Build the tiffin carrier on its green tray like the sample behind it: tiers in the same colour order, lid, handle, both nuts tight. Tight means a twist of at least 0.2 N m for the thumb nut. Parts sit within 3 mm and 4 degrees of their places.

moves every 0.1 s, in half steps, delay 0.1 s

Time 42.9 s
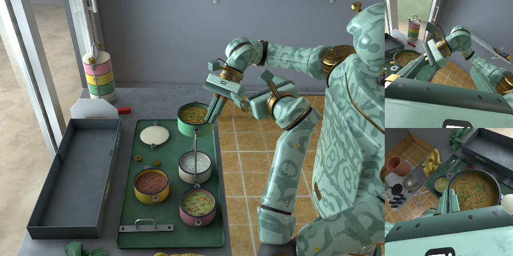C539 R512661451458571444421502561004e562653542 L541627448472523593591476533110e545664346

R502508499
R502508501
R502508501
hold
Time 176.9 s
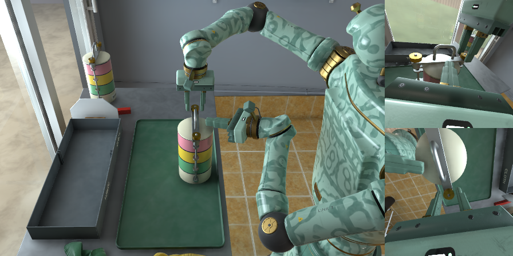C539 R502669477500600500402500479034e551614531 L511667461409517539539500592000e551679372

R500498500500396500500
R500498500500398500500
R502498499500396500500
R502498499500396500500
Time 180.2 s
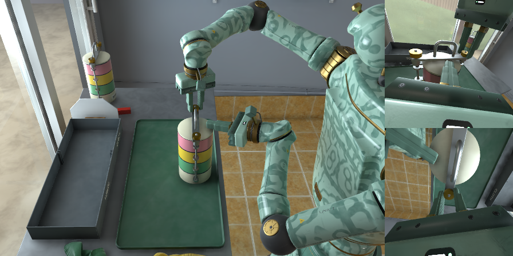C539 R503669477500600500402500478023e551614531 L512670461409513539539500592000e551680370

R501500502500592500500
R501500502500592500500
R500500500500594500500
R500500500500594500500
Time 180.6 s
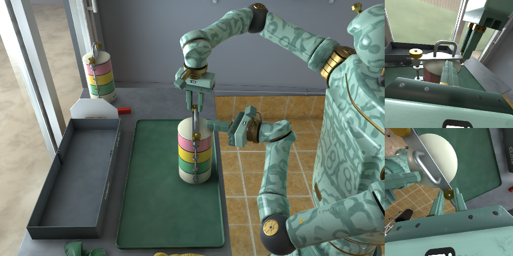C539 R503669477500600499412501547023e551617531 L512670461409513539539500592000e551680370

R500500500500592500500
R500498500500592500500e496518501
R502500499500592500500
R502500499500592500500
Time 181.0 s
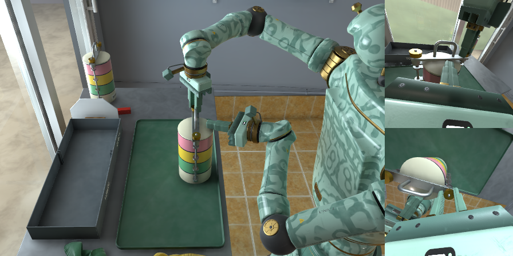C539 R502669478500600499464501593023e550620532 L512670461409513539539500592000e551680371

R502500499500592500500
R500500500500592500500
R499500498499592498500
R499498498499594498500
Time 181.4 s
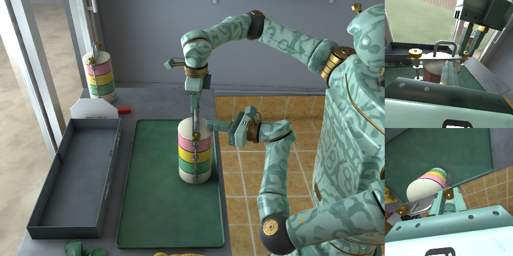C539 R503669478500600499533501594023e550623532 L512670461409513539539500592000e551680371

R501498498500594500500
R501498498499594498500
R499498496499592498500
R499498496499592498500
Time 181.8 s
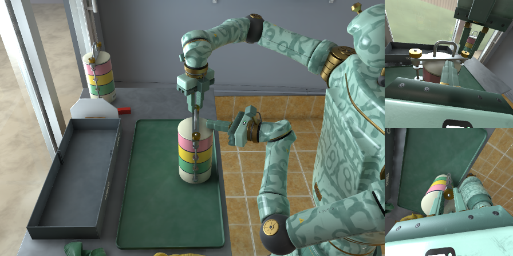C539 R503669478500600499587500549023e549626532 L512670461409513539539500592000e551680371

R499498496499594498500
R499498496500590500500
R499498496500566500500
R497498497500538500500
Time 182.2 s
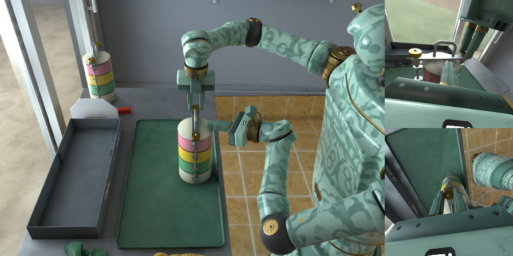C539 R503669478500600500599500485023e549629531 L512670461409514539539500592000e551680371

R497498497500518500500
hold
hold
R498500499500500500500
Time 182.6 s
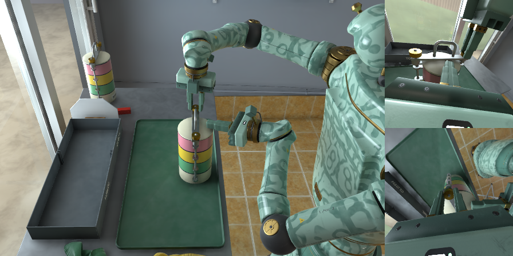C539 R503669478500600500596500473023e549629531 L512670461409514539539500592000e551680371

hold
R498500499
hold
R498500501
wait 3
R498500499500500500515
hold
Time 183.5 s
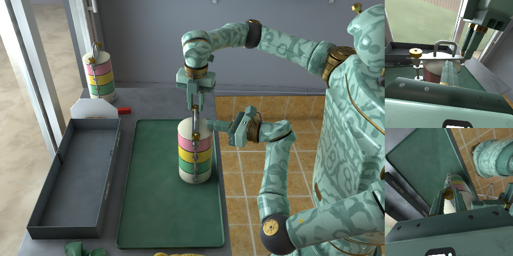C539 R503669478500600500596500473038e549630531 L512670461409514539539500592000e551680370

hold
R498482501500488500500
R498452499500468500500
R497434490500446500500
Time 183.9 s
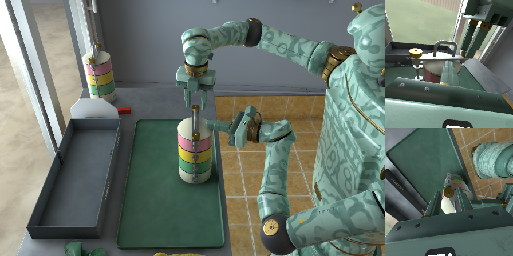C539 R503664478500600500599500485038e549626531 L512670461409514539539500592000e551680371

R497430482499428498500
R496448470499420498500
R498478459500418500500
R499498455500418500500
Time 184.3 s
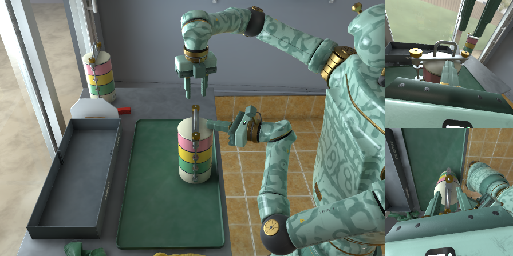C539 R503653471500600500591500542038e547616525 L512670461409514539539500592000e551680371

R496502453500418500500
R496502453500418500500
R498500453500418500500
R498500453500418500500
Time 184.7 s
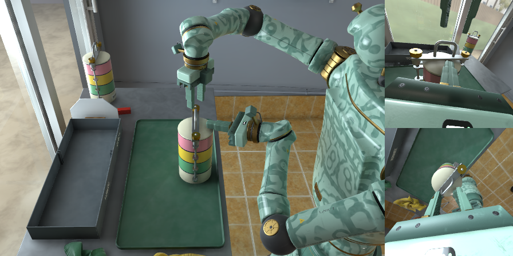C539 R503653461500600500548500588038e544612518 L512670461409514539539500592000e551680371

R498500453499418498500
R496502453499418498500
R496502453498418501500
R498508453498418501500
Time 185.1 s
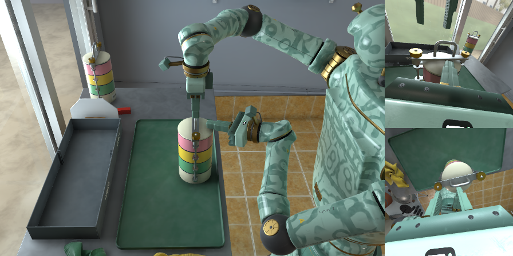C539 R503653450501600500486500599038e541609509 L512670461409514539539500592000e551680371

R499520455500418500500
R498540468500424500500
R496562486500434500500
R498564499500450500500
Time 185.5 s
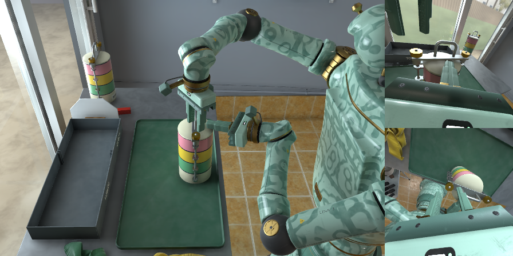C539 R503661443500600501434499575038e539612504 L512670461409514539539500592000e551680371

R497548503498466501500
R499528502498480501500
R499512502
hold
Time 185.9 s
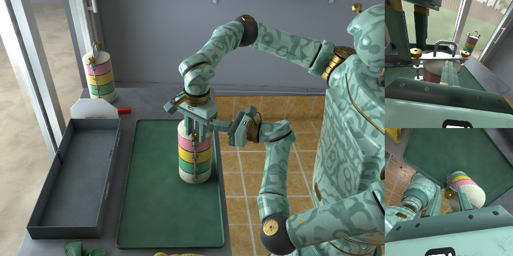C539 R503668443500600500422500562038e538615506 L512670461409514539539500592000e551680371

hold
R498500501
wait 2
R496502501
R494502502
hold
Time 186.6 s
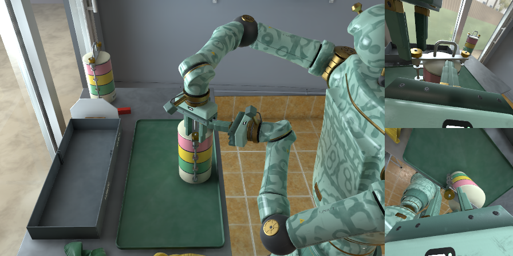C539 R502668443500600500422500563038e538615506 L512670461409514539539500592000e551680371

hold
R500502500499500498462
hold
R501504502500506500500
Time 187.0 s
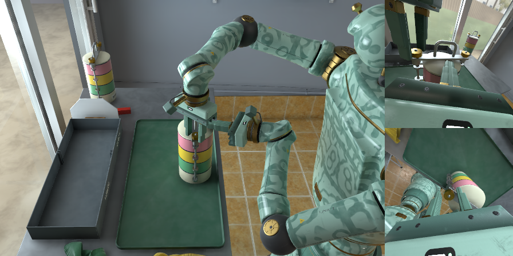C539 R502669443500600500423500563023e538616506 L512670461409514539539500592000e551680371

R501504504500540500500e497516503
R501504504499576498500
R501504502499592498500
R500504500500596500500
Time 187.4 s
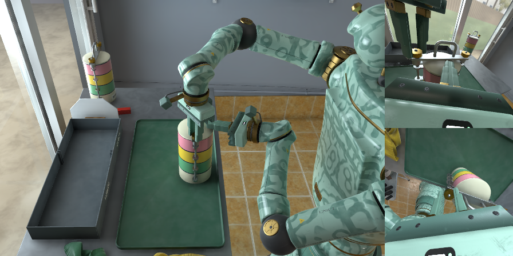C539 R503669444500600500459500591023e538619506 L512670461409514539539500592000e551680371

R500504500500598500500
R500504500499598498500
R499504498499596498500
R501504498500596500500
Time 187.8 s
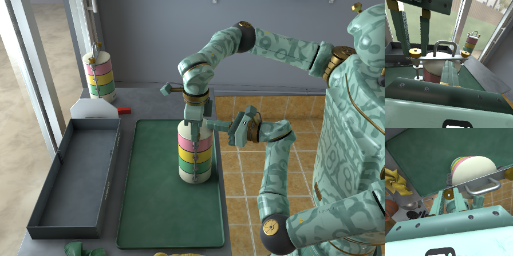C539 R502669444500600500531500595023e537622506 L512670461409514539539500592000e551680371

R501502498500596500500
R499502498498598499500
R499502496498598499500
R499502496498598501500
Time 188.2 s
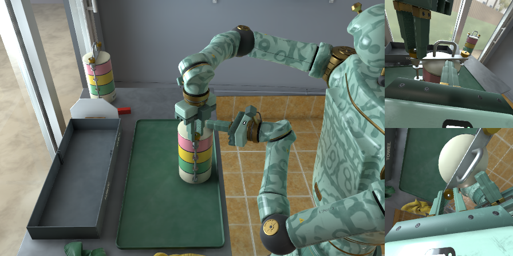C539 R503669444500600499586500551023e537625507 L512670462409514539539500592000e551680371

R499502496498598501500
R497502495498592501500e497528495
R497502495498568501500
R498502494498542499500
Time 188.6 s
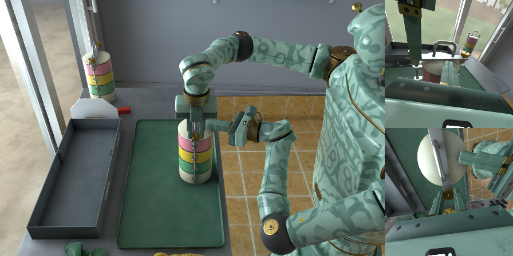C539 R503669444500600500600500491023e536629506 L512670462409514539539500592000e551680371

R499502496498522499500
hold
R498500499500496500500
hold
